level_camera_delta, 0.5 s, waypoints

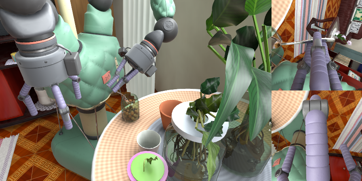R -174 259 309, 0 100 0, -43 0 -90, 102. L -77 298 472, -69 56 -47, -14 -73 -67, 14. Camera 451, -2 55 83, 100 3 0

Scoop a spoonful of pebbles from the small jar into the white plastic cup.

R501500499500500500501 L514516509482500526486
